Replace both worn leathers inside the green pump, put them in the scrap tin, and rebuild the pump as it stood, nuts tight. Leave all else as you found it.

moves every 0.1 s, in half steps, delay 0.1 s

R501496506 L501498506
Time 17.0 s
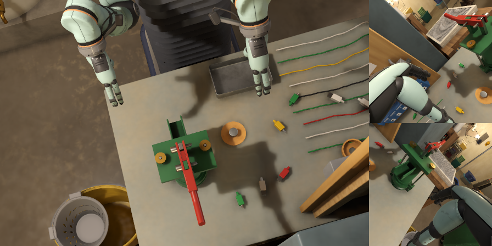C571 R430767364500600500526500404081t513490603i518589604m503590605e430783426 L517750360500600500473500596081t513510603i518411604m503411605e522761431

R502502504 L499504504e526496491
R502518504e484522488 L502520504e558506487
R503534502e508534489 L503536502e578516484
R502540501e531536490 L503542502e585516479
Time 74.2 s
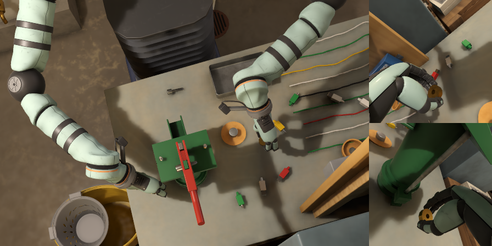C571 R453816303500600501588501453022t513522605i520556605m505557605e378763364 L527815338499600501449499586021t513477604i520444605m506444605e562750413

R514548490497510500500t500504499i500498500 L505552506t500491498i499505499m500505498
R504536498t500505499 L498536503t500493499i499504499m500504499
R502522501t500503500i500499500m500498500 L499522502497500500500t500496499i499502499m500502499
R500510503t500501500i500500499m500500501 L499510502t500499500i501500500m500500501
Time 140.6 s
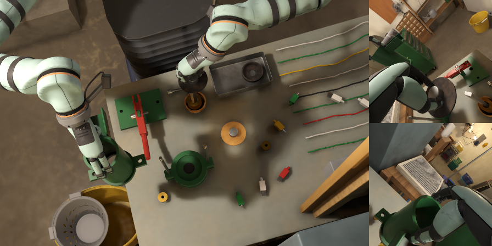C571 R434734311501600500526500403068t513500605i520580605m505581605e363714363 L483760368500600499593501537012t513478604i514446605m505462553e568729415

L548578563503560500500
L544590555501560498500
L540598548501560498500
L535602544503560500500
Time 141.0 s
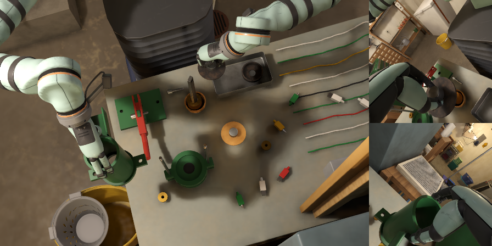C571 R434734311501600500526500403068t513500605i520580605m505581605e363714363 L493778380499600499600501493011t514478604i514446605m505462553e572742423

L532602542500556500500
L526600536500546500500
L520594531501534498500
L513574524500518497500
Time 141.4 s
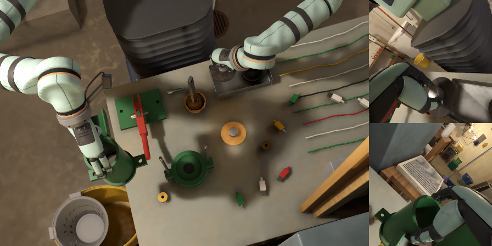C571 R434734311501600500526500403068t513500605i520580605m505581605e363713363 L500804388498600500589501454011t514478604i514446605m505462553e570755427

L507550515498508499500
L501524508
hold
hold
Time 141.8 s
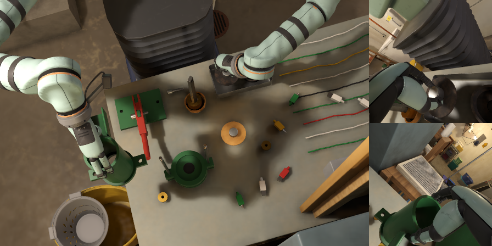C571 R434734311501600500526500403068t513500605i520580605m505581605e363713363 L500811390499600500587501450011t514478604i514446605m505462553e569759428

hold
L502518501501500498500
Rt506561479 L500540500
L500544500500500497500
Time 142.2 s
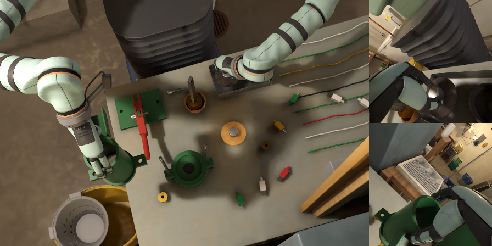C571 R434734311501600500526500403068t513500605i520580605m505581605e363714363 L500817389500600501587501450011t514478604i514446605m505462553e568762428

L499538502t501488497i501512497
L499522504t500496499i500504499
L499506504t500501500i500499500
Lt500502500
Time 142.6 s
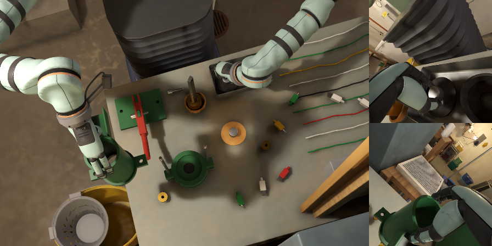C571 R434734311501600500526500403068t514500605i520581605m505581605e363713363 L500822389501600500587500450014t514479604i513444605m505462553e566765428

L500498503t500502500i500498500
Lt500502500i500498500
Lt500505500i500494500m500500501
Lt500506500i500491500m500501504
Lt500504500i500490500m500500505
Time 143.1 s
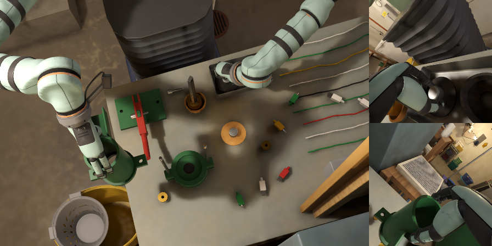C571 R434734310501600500526500403068t514500605i520581605m505581605e363714363 L500822389501600500587500450020t513484604i513440605m505462554e566765428

Lt499502500i499492500m500500505
L499498504m500500505
Lm500501504
L500498503m500501503
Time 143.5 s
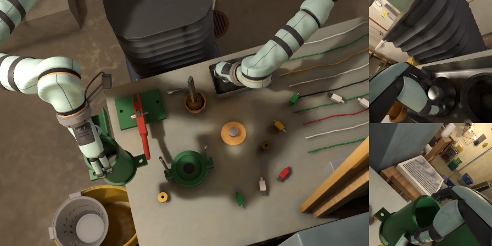C571 R434734311501600500526500403068t514500605i520581605m505581605e363714363 L500822389500600500587500451025t513486604i513433605m505463561e566765428

hold
Li500500499m500500501
L499488504i500501500
L499466504i500502500
L500446503i500502500
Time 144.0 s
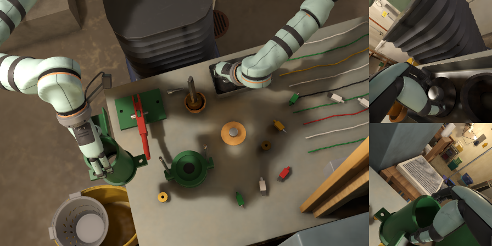C571 R434735310501600500526500403068t514500605i520581605m505581605e363714363 L500819389501600500587500451025t513486604i513433605m505464562e567763428

L502436501i500502500
L504440488500494500500t500501500
L504454466500486500500
L505470440500478500500
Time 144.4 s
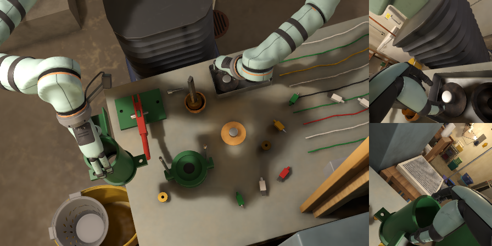C571 R434734311501600500526500403068t514500605i520581605m505581605e363713363 L501808385501600500589499455024t513486604i513435605m505463562e569756425

L508484415499468502500
L511496398499462502500
L513506392498460499500
L513514399498460499500
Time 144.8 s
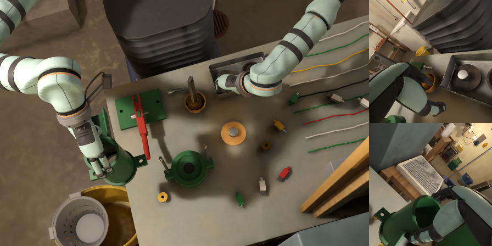C571 R434734310501600500526500403068t514500605i520581605m505581605e363714363 L502806366500600501597500476025t513486604i513435605m505463562e563756417

Rt504561479 L509524414496464499500
L508532437496472499500
L504536466497484498500
L502528487497492498500
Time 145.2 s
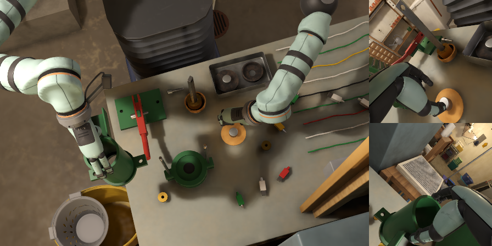C571 R434734310501600500526500403068t514500605i520580605m505581605e363713363 L504814348500600501600500500025t513486604i513435605m505463562e556760411

hold
L501500506497500500500
L501496506
hold
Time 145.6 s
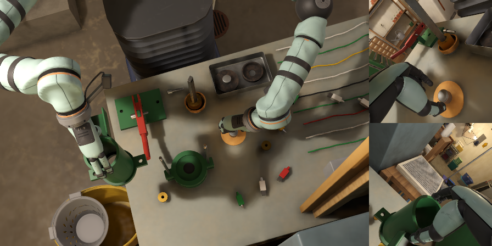C571 R434734311501600500526500403068t514500605i520580605m505581605e363713363 L504816348501600500600499501025t513486604i513435605m505463562e556761412

hold
L499512504
L499528504500500503500t500497500i500502500
L501530506t500495500i500504500
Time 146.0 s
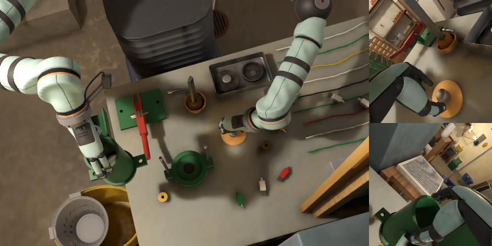C571 R434734311501600500526500403068t514500605i520580605m505581605e363713363 L504820348499600500600501501023t513486604i513436605m505463562e555763412

L501524506i500504500
L502514504t500496500i500504500
L499504504t500496500i500504500
Lt500496500i500504500
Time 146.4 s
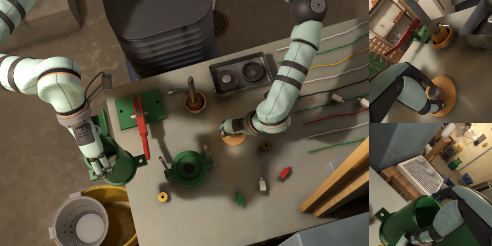C571 R434734311501600500526500403068t514500605i520580605m505581605e363713363 L504823348499600500600501501018t513482604i513440605m505463562e553765412

Li500504500
Lt500495500i500504500
Lt500495500i500504500
Lt500495500i500499500
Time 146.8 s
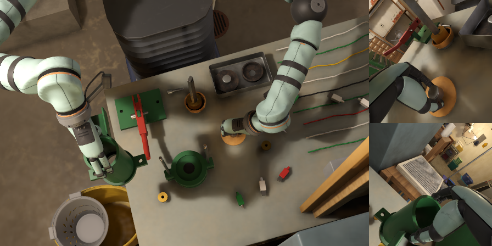C571 R434734311501600500526500403068t514500605i520580605m505581605e363714363 L504823348500600500600500501013t513479605i513443605m505463562e553765412

Lt500497500
Lt501493498i501506498
Lt501487497i502513497m500500497
Lt501483495i502518495
Li502516495
Li502516495m500500497
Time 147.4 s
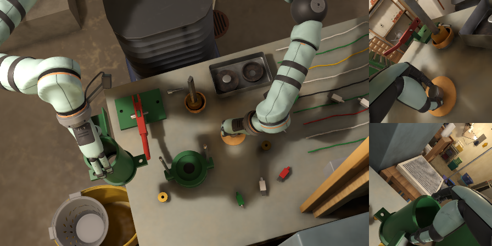C571 R434734311501600500526500403068t514500605i520580605m505581605e363714363 L504823348500600500600500501011t513477605i513445605m505463560e553765412

hold
Lm500500497
hold
Lm500500497
L499494504
L501478506
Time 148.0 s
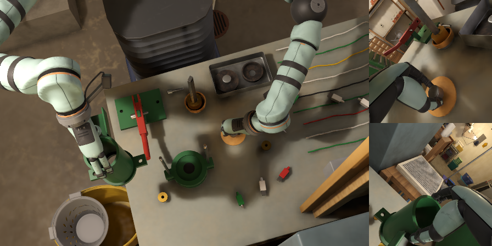C571 R434734311501600500526500403068t514500605i520580605m505581605e363714363 L504823348500600500600500501011t512477605i513445605m506463555e553765412

L497458505t501486496i502513496m500499498
L483448507500490500500t501491497i501508498
L461446510500476500500t501492498i501507499
L440450502500458500500t501490497i502509498
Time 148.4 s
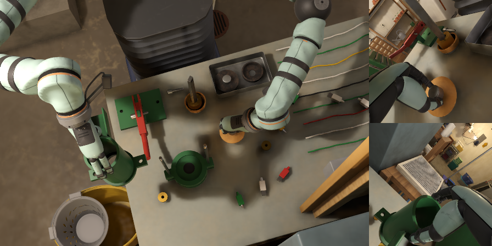C571 R434734310501600500526500403068t514500605i520580605m505581605e363713363 L500814348500600500600500510012t512477604i512444605m506462553e557761412

L425458491500446500500t501488497i502511497
L423466478499440502500t501487496i502513496
L427472465499438502500t501486496i502515495
L438476456500440500500t501484495i502516495
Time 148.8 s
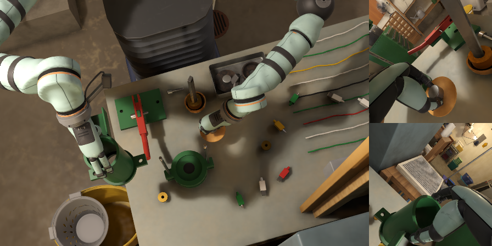C571 R434734311501600500526500403068t514500605i520580605m505581605e363713363 L484807343500600501586500551011t513477604i513444605m506462553e553757407

L447480450500440500500
L459484447497438500500e445502464
L470490445497438500500
L482496446498438499500
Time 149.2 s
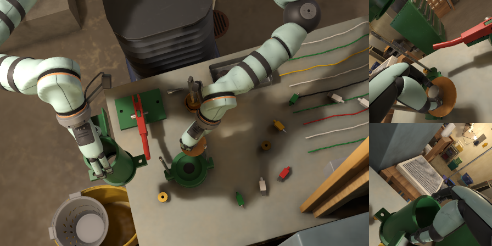C571 R434734310501600500526500403068t514500605i520580605m505581605e363713363 L474804331499600502554499584011t512477604i512445605m506462553e542756399

L488506450498444499500
L495516462498460499500
L500524476498478499500
L502516490498490499500
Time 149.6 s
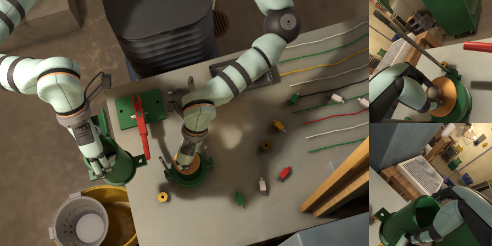C571 R434735310501600500526500403068t514500605i520580605m505581605e363713363 L472808322499600502528498596011t512477604i512445605m506462553e532758396

hold
hold
Rt503561479
hold
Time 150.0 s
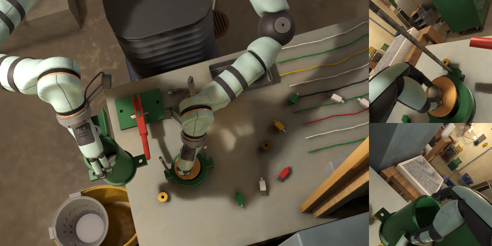C571 R434734311501600500526500403068t514500605i520580605m505581605e363713363 L472809321500600501525499597011t512477604i512445605m506462553e532758395

hold
hold
L502494504
hold
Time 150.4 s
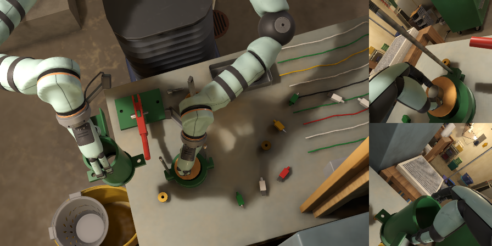C571 R434735310501600500526500403068t511500605i520580605m505582605e363713363 L472809321500600501525499597011t512477604i512445605m506462553e532758395

hold
hold
L503498507494500501500
Rt507561479 L503500510493500503500
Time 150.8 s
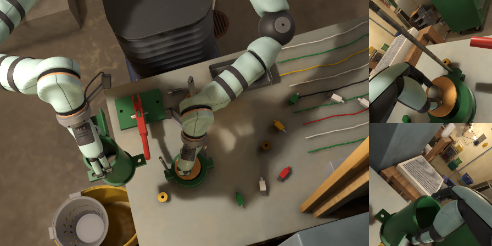C571 R434734310501600500526500403068t511500605i520580605m505582605e363713363 L473810321500600500525500597011t512477604i512445605m506462553e532759396

L504506508496500502500
L505514506
L501518506
L501516506
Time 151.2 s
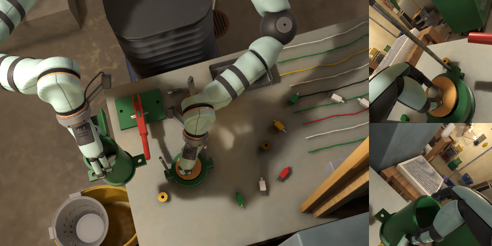C571 R434734311501600500526500403068t513500605i520580605m505581605e363713363 L473813321499600498525502597011t512477604i512445605m506462553e532761397

L501506506
hold
hold
Lt501492498i502508498
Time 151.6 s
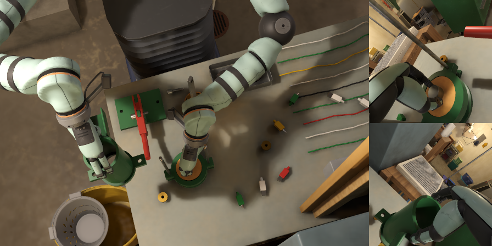C571 R434734311501600500526500403068t513500605i520580605m505581605e363713363 L473814321499600498525502597011t512477604i512444605m506462553e532762397

Lt500501500i500501500
Li500499500
Lt500502500i500498500
Lt500502500i500498500
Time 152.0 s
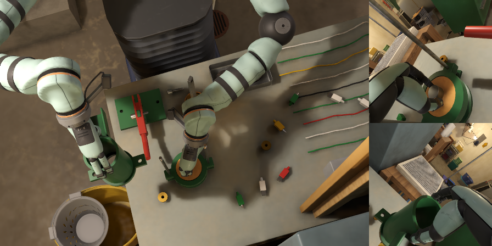C571 R434734311501600500526500403068t513500605i520580605m505581605e363713363 L473814321499600498525502597014t512479604i513442605m506462553e532762397

Lt500503500i500498500
Lt500506500i500496500m500501503
Lt501506500m500501506
Lt501506501m500502506
Lt501505501m500500505
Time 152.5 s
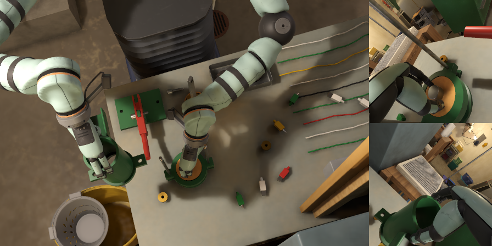C571 R434734310501600500526500403068t513500605i520580605m505581605e363713363 L473814321499600499525502597020t513484604i513438605m506464559e532762397

R510484510 L502484504m500500504
R525482513t507561478 L501464506
R546478518 L503448520t500499500
R566474524 L509442543t500498500
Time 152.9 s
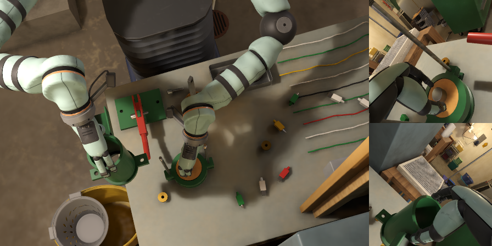C571 R441733312501600500526500403068t514500605i520580605m505581605e367712361 L473807324499600498525502597023t513486605i513438605m506464562e534759397

R580470529 L526444567
R589468531 L551448587t500498500m500500501
R590470532e582490484 L577456589500500500500e594478551
R590474532e582492487 L599468575e596472562
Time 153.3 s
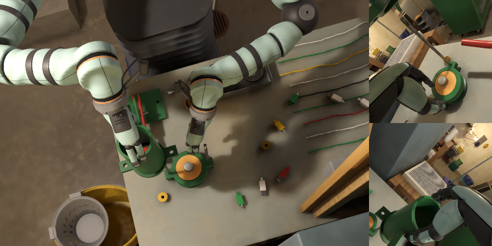C571 R457730317500600500526500403068t516501605i520580605m505581606e382709358 L483798338498600497525503597021t513484605i513438605m506464562e552756405

R578482528e574484496 L607486546
R563492525499500502500e559490500 L607506514
R542504517 L592528484
R520514509t502561479 L568546455
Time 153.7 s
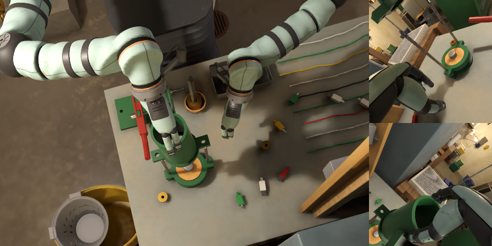C571 R473732322499600500526500403068t517501605i520580605m505581606e395707357 L508801340498600498525503597021t513484605i513438605m506464563e565753418

R504510505 L542548447
L518540457
L504524476
Rt501561478 L499506494
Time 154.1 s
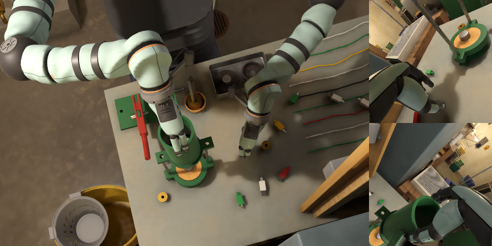C571 R473734321500600500526500403068t516500605i520580605m505581606e395708357 L512809332498600498525502597021t513484605i513438605m506464563e562757415

hold
hold
hold
R498488503
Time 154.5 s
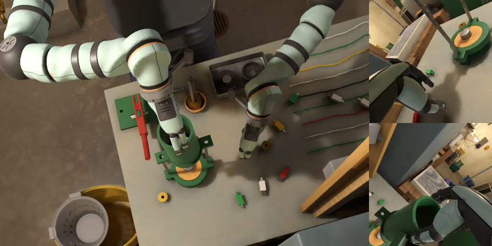C571 R473734322500600500526500403068t512501605i520580605m505581606e395708357 L512809332499600498525502597021t513484605i513438605m506464563e562757415

R498488503 L496496502
R496488502 L494496501
hold
hold
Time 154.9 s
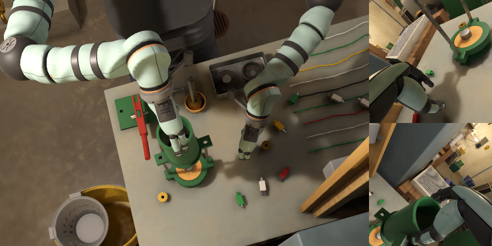C571 R473734321500600500526500403068t511501605i520580605m505581606e395709357 L512810331499600498525502597021t513484605i513438605m506464563e561757415

R497486505
Rt507561479
hold
R501486506500506503500
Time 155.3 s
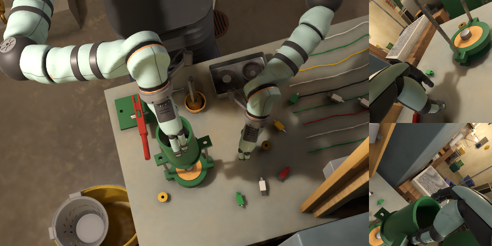C571 R473734321500600500526500403068t512501605i520580605m505582606e395709357 L512810331499600498525502597021t513484605i513438605m506464563e561757415

R503486507502514504500
R501496508502512504500
R500510507
R498522506t507561479
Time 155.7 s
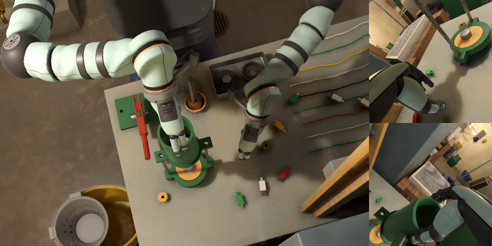C571 R474737322498600501519502402068t513501605i520580605m505582606e397708357 L512809331499600498525502597021t513484605i513438605m506464563e561757415

R496530502
R496542502 L496496502
R498550503
R498556506
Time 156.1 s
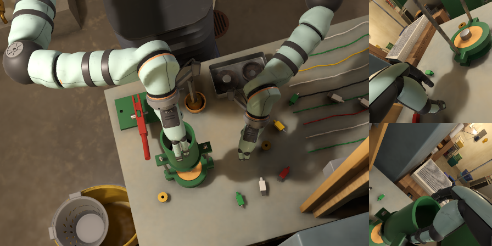C571 R473748321497600501519502402068t513501605i520580605m505581606e396714356 L511810331499600498525502597021t513484605i513438605m506464563e561757415

R498556506500502500500
R499556504
R498556503
R497554505
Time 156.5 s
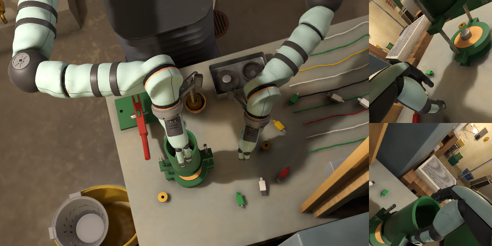C571 R473764321497600501519502402068t513501605i520580605m505582606e395723354 L512809331499600498525502597021t513484605i513438605m506464563e561757415

R498554506
R499550504
R499544504
R498532503
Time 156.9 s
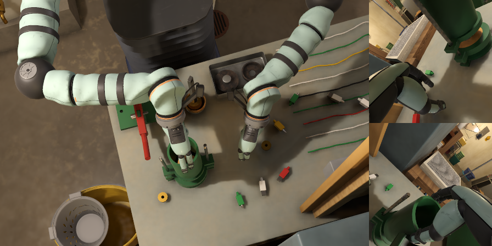C571 R473778322497600501519502402068t513501605i520580605m505582606e395731354 L511810331499600498525502597021t513484605i513438605m506464563e561757415

R498520503
R499504504
hold
hold
